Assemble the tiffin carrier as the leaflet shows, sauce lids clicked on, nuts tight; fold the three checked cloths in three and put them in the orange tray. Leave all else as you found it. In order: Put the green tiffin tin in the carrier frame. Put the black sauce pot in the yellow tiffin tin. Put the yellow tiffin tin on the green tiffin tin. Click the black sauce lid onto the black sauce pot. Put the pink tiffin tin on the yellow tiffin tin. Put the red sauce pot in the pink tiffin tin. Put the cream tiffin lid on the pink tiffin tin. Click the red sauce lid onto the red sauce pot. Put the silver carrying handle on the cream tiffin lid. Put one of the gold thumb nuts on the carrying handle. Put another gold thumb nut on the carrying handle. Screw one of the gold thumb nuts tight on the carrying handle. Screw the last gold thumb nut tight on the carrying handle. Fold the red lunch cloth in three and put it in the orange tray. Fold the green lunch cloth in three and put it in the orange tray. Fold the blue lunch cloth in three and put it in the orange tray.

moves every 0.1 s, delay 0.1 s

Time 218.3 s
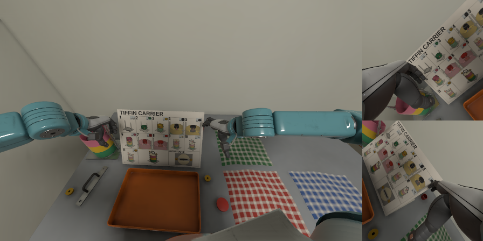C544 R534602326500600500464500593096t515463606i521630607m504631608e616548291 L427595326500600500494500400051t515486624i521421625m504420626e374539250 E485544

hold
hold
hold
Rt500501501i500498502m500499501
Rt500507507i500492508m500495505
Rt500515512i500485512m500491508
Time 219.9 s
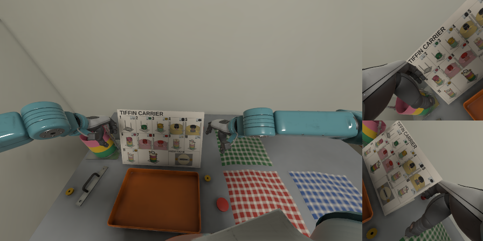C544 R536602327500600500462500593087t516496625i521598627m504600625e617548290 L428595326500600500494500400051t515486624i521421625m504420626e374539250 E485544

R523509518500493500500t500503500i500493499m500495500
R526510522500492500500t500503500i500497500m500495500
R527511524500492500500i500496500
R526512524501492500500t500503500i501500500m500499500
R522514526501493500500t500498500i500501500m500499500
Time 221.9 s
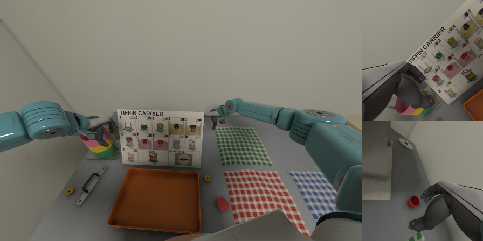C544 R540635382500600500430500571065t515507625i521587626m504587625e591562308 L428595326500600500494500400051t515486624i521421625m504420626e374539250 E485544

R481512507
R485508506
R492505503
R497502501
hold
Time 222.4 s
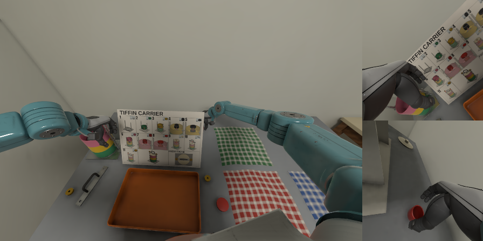C544 R531641386500600500430500571065t515507625i521587626m504587625e580567311 L428595326500600500494500400051t515486624i521421625m504420626e374539250 E485544

hold
R500501502
R501503503
R502505505
R503507506
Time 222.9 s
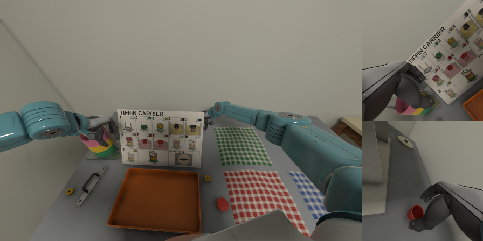C544 R531642387500600500430500571065t515507625i521587626m504587625e579567311 L428595326500600500494500400051t515486624i521421625m504420626e374539250 E485544

R503508506
R501509505
R501510503
R500510501
R501509500
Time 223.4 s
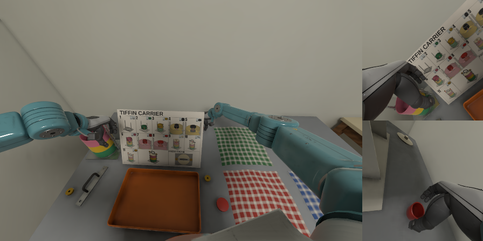C544 R532647389500600500430500571065t515507625i521587626m504587625e572571311 L428595326500600500494500400051t515486624i521421625m504420626e374539250 E485544

R500506500
R500503500
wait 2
Rt500501500i500498500m500497500
Rt500504500i500496500m500495500
Ri500496500m500495500
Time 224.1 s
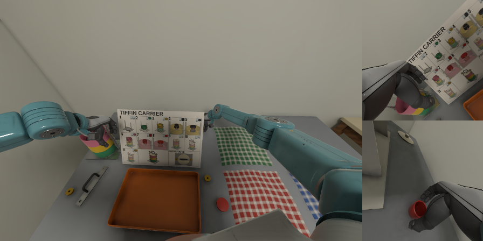C544 R532649389500600500430500571062t515508625i521585626m504585625e571572311 L428595326500600500494500400051t515486624i521421625m504420626e374539250 E485544

Ri500496500m500495500
Rt500503500i500495500m500495500
Rt500503500i500495500m500495500
Ri500495500m500495500
Rt500503500i500495500m500495500
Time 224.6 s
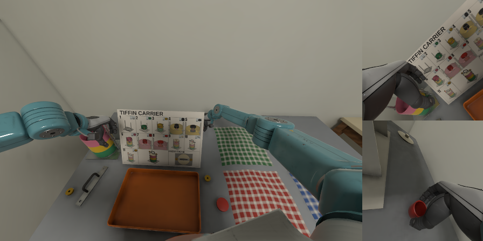C544 R532649389500600500430500571051t516512625i521579626m504578625e571572311 L428595326500600500494500400051t515486624i521421625m504420626e374539250 E485544

Rt500504500i500494500m500495500
Rt500504500i500494500m500495500
Rt500505500i500494500m500495500
Rt499505500i500494500m500495500
Rt500501500i500499500m500499500
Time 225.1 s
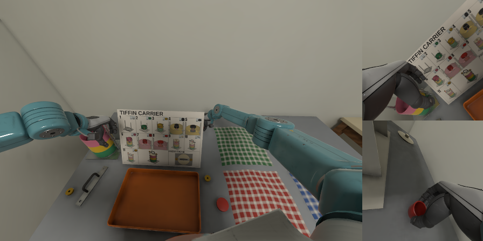C544 R532649389500600500430500571039t516516625i521571626m504571626e571572311 L428595326500600500494500400051t515486624i521421625m504420626e374539250 E485544

Rt500506499i500496499m500499499
Rt501512498i500494498m500497499
Rt501515497i500491497m500496498
hold
Rt501515497i499490498m500494498
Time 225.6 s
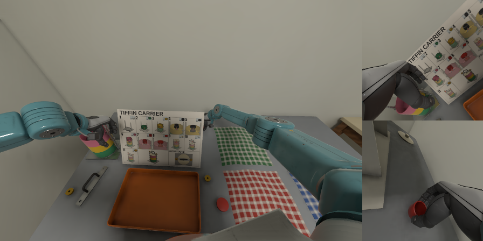C544 R532649389500600500430500571037t515518624i522570625m504570625e571572311 L428595326500600500494500400051t515486624i521421625m504420626e374539250 E485544

Rm500494499
hold
hold
hold
R500494500
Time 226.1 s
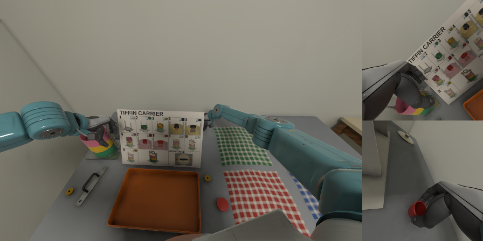C544 R532649389500600500430500571037t515518624i521570625m504570625e571572311 L428595326500600500494500400051t515486624i521421625m504420626e374539250 E485544

R501488500
R505481498e521485502
R510476494
R519476489
R526478484
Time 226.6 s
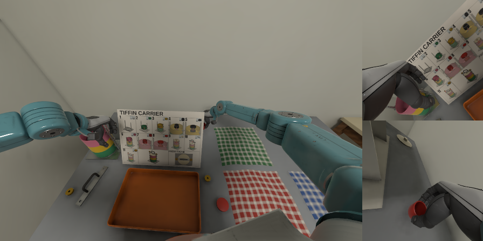C544 R535640387500600501430500571037t515518624i521570625m504570625e579566311 L428595326500600500494500400051t515486624i521421625m504420626e374539250 E485544

R529479480
R527479478
R522479474499502500500
R517480470499503500500
R512481467499504500500
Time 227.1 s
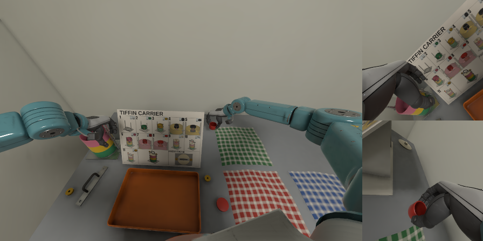C544 R548629376500600501432500573037t515518624i521570625m504570625e601558303 L428595326500600500494500400051t515486624i521421625m504420626e374539250 E485544

R508481466500504501500
R507481465500505501500
R507482464499505500500
R506482464499505500500
R506482465499504500500
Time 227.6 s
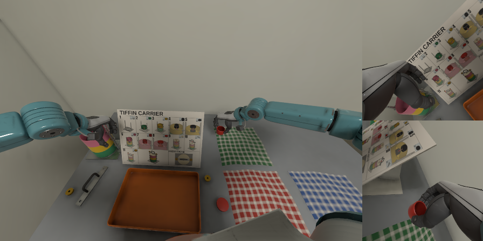C544 R553619357500600501438500578037t515518624i521570625m504570625e616550291 L428595326500600500494500400051t515486624i521421625m504420626e374539250 E485544

R505482465499505500500
R503483464499506500500
R499485463500507500500
R496486463500508500500
R492488463499509500500
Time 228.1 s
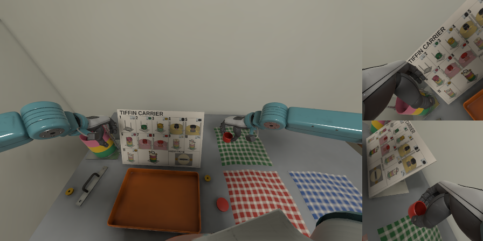C544 R554610338500600501447499585037t515518624i521570625m504570625e625544278 L428595326500600500494500400051t515486624i521421625m504420626e374539250 E485544

R489490463499510501500
R489492467499509501500
R492494478499506500500
R496498490
R499500498
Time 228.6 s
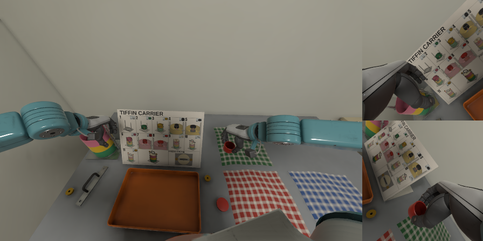C544 R550605323500600500460500591037t515518624i521570625m504570625e627543273 L428595326500600500494500400051t515486624i521421625m504420626e374539250 E485544

hold
hold
hold
R500500500 L494496498500498500500t500498500m500501500
L486492496500495500500t500494499i500503500m500503499
L477487493500492500500t500499500i500501501m500501500
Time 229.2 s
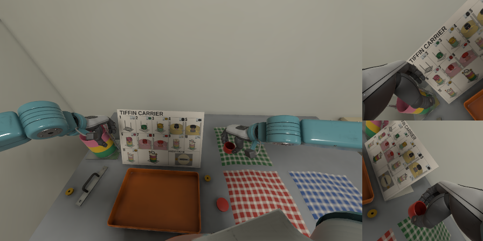C544 R550605322500600500459500591037t515518624i521570625m504570625e627543273 L425593325500600500497500400048t515484624i521421625m504421625e373539248 E485544

L471484491500490500500t500495499i500504500m500503499
L469481491500490500500t500502500i501500500m500501500
L468481491500490500500
L469482491500489500500
L468481491500489500500i500499500
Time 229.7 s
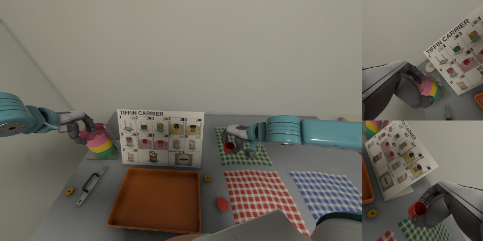C544 R550606322500600500459500591037t515518624i521570625m504570625e627543273 L411585321500600500514500401046t515484624i521423625m504423625e369537239 E485544

L468481491500489500500e495492481
L469482491500489500500
L475486492499491500500
L482490495500494500500
L491494498
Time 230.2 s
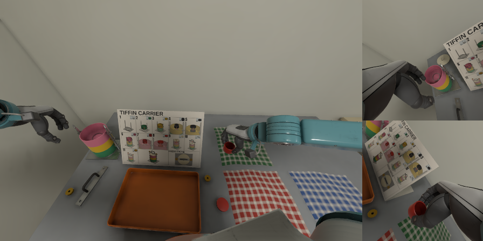C544 R550605322500600500459500591037t515518624i521570625m504570625e627543274 L395576316500600500532500405047t515484624i521422625m504423625e367533229 E485544

L497498499
hold
hold
B500501499
B500505494
B499512484
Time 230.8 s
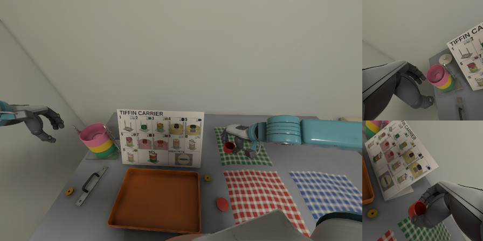C544 R550605322500600500460500591037t515518624i521570625m504570625e627543273 L394575316500600501533501405047t515484624i521422625m504423625e367533228 E485544

B499520471
B499528459
B499535450
B500541442
B500546434
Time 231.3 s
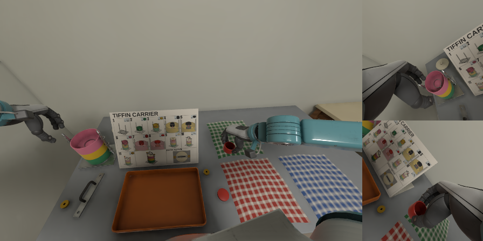C544 R548608318500600500464500593037t515518624i521570625m504570625e623545266 L392578318500600500528500404047t515484624i521422625m504423625e360536232 E485544

B500550429
B500552426
B500553424
B500552425
B500550428
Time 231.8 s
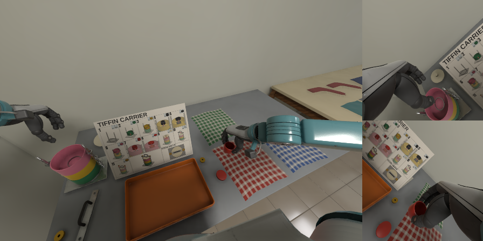C544 R552609322500600500462500592037t515518624i521570625m504570625e629546277 L396579320500600500531500405047t515484624i521422625m504423625e369537230 E485544

B500547432
B500543438
B500538446
B500531456
B499523466
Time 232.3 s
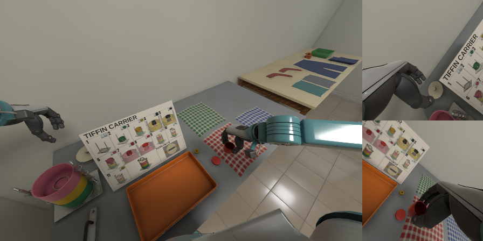C545 R547610317500600500461500592037t515518624i521570625m504570625e625547269 L392580313500600500531500405047t515484624i521422625m504423625e364538224 E485544

B499515477
B499507489
hold
hold
Rt500514498m501493498
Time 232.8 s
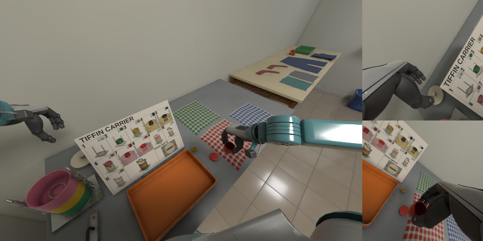C544 R553608326500600500459500591037t515518624i521570625m504570625e631545278 L398578319500600501533500406047t515484624i521422625m504423625e371536231 E485544

hold
hold
hold
hold
E512500
E538500
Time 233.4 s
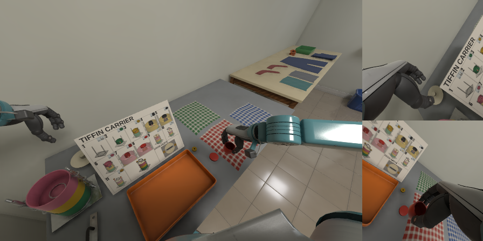C544 R553608326500600500459500591037t515517625i521569625m505569625e631545278 L398578319500600501533500406047t515484624i521422625m504423625e371536231 E485544

E572500
E599500
E611500
E603500
E577500
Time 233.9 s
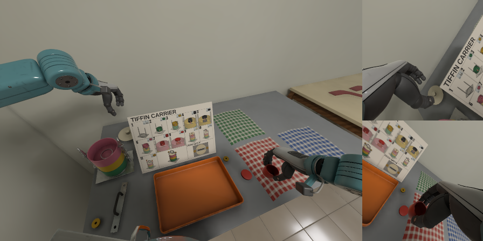C544 R580609298500600500496500600037t515517625i521569625m505569625e634546224 L433579350500600500495500400047t515484624i521422625m504423625e375537278 E510544

hold
Rt502515498m500494498
hold
hold
hold
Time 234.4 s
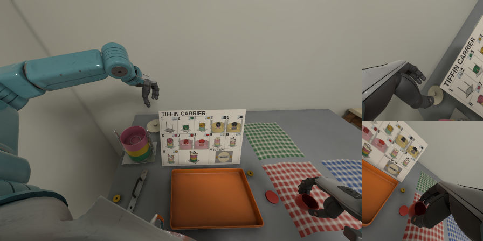C543 R597605272500600500520500598037t516517625i521569625m504569625e631542188 L467575358500600500471500404047t515484624i521422625m504423625e393533303 E522544

hold
hold
L497501505
L493502510500499500500
L488503517500498500500
L484503523500498500500
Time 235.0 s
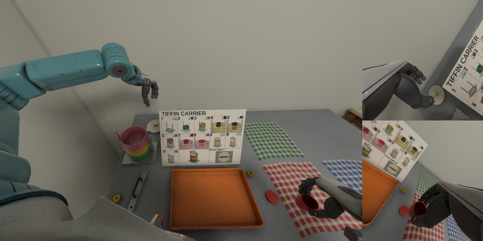C543 R597605272500600500521500598037t516517625i521569625m504569625e631542187 L465575361500600500472500404047t515484624i521422625m504423625e393533303 E522544

L480504528500497500500
L478506532500497500500
L478509533500496500500
L481513533
L487520531500498501500
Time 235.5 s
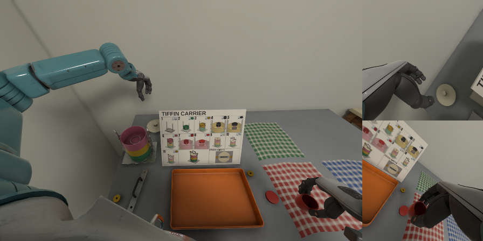C543 R597605272500600500521500598037t516517625i521569625m504569625e631542187 L454579376501600500477500403047t515484624i521422625m504423625e393535303 E522544

L492526528
L497531525
L501534523e515508511
L502536519501500500500e515509511
L502537515e513511508
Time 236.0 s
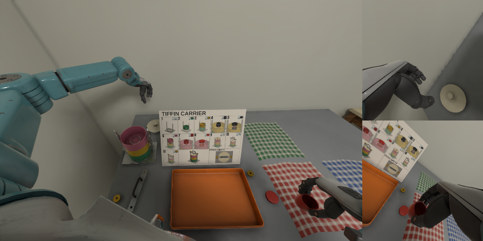C543 R597605272500600500521500598037t516517625i521569625m504569625e631542187 L451594390500600499478499402047t515484624i521422625m504423625e400539309 E522544

L502539510
L503540506
L503541503
L503540501
L502540500
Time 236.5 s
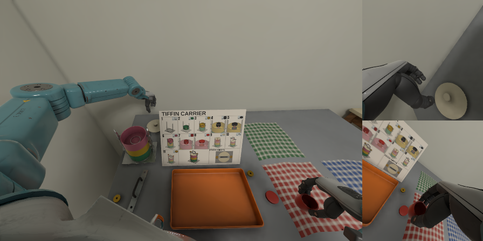C543 R597605272500600500521500598037t516517625i521569625m504569625e631542187 L452617394500600500479500402047t515484624i521422625m504423625e408548313 E522544

L503540499
L502537500
Rt500515497 L502532500e512512503
L502524500
L501516500
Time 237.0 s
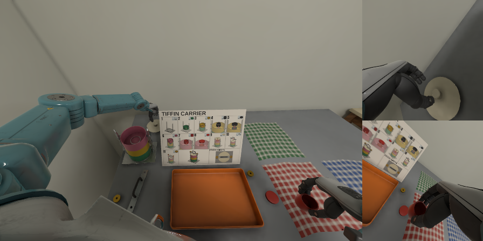C543 R597605272500600500521500598037t516517625i521569625m504569625e631542187 L453634394500600500479500402047t515484624i521422625m504423625e413555314 E522544

L500508500
L500502500
hold
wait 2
L500503500
L500506500
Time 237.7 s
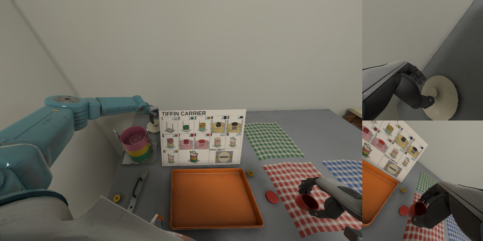C543 R597605272500600500521500598037t515517624i521569625m504569625e631542187 L454637394500600500479500402047t515484624i521422625m504423625e415557315 E522544

L500510499
L500512499
L500513499
L500513499
L500513500
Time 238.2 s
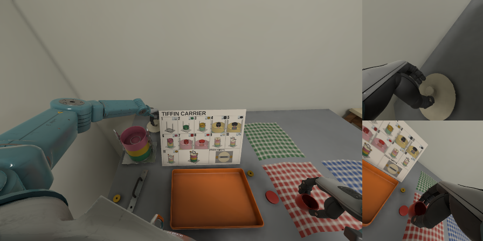C543 R597605272500600500521500598037t515517624i521569625m504569625e631542187 L454643394500600500479500402047t515484624i521422625m504423625e417561315 E522544

L500513500
L499511500
L500508500
hold
hold
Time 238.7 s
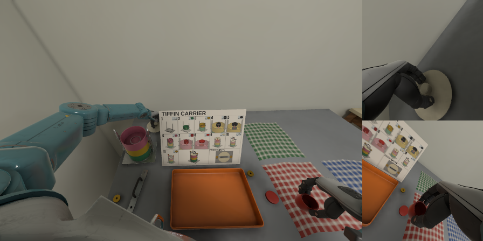C543 R597605272500600500521500598037t515517624i521569625m504569625e631542187 L454648394500600500479500402047t515484624i521422625m504423625e419564315 E522544

hold
Lt500495500i500505500m500505500
hold
hold
Lt500496500i500504500m500505500
Li500504500
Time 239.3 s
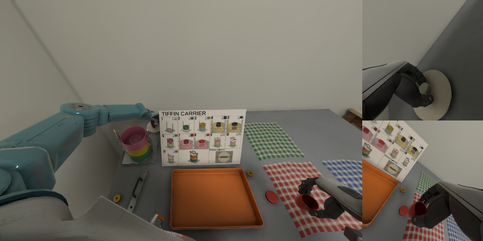C543 R597605272500600500521500598037t515517624i521569625m504569625e631542187 L454649394500600500479500402038t515480624i521426625m504427625e420564315 E522544

Lt500497500i500504500m500505500
Lt500497500i500504500m500505500
Lt500497500i500504500m500505500
Lt500497500i500504500m500505500
Lt500496500i500504500m500505500
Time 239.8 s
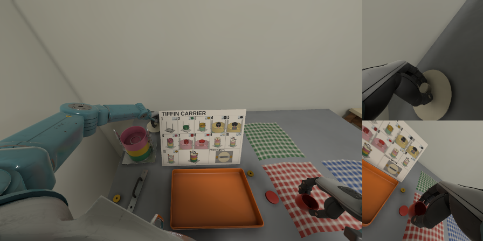C543 R597605272500600500521500598037t515517624i521569625m504569625e631542187 L454648394500600500479500402027t516476624i521432625m504435625e419564315 E522544

Li500504500m500499500
Lt499501500i500504500m500499500
Li500505500
Lt500496499i500502499m500503499
Lt501488498i499504499m500505499
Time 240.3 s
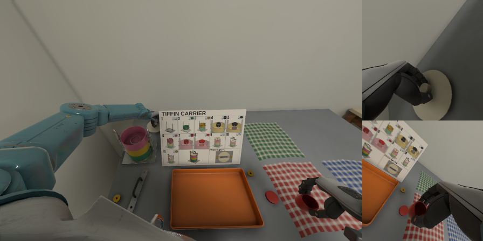C543 R597605272500600500521500598037t515517624i521569625m504569625e631542187 L454648394500600500479500402025t515476624i521437626m504435625e419564315 E522544

Lt501484496i499506497m500506498
Lt501488497i499505498m500503499
Li500506498m501504498
hold
Lm501505499
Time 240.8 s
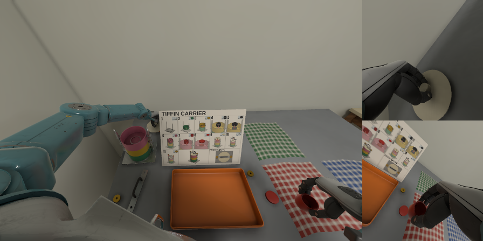C543 R597605272500600500521500598037t515517624i521569625m504569625e631542187 L454649394500600500479500402021t516472624i521436625m504437625e419564315 E522544

hold
L500499500t501489497i499507498
L500495500t501488497m500505498
L500488500
L500478500i500508498
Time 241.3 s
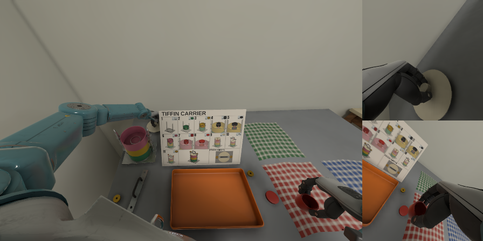C543 R597605272500600500521500598037t515517624i521569625m504569625e631542187 L454647393500600500479500402021t516473624i521436625m504437625e419563314 E522544

L500471501t501487497m500505498
L500465501t501486497m500506498
L500460500t501485496i499509498e485477500
L500458500
L499459500i499509497
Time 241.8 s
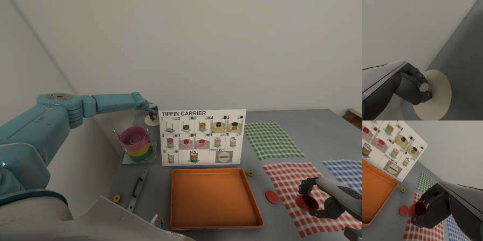C543 R597605272500600500521500598037t515517624i521569625m504569625e631542187 L454630394500600500479500402021t516472624i521437625m504437625e412555314 E522544

L499460500
L498459500
L498459500
L498459499
L498459498e492482496
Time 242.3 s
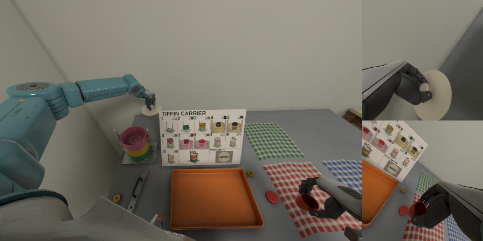C543 R597605272500600500521500598037t515517624i521569625m504569625e631542187 L453608394500600500479500402020t516472624i521437625m504437625e406546312 E522544

L499459495e492482496
L501461491e492484496
L503463487
L505463483
L507465480
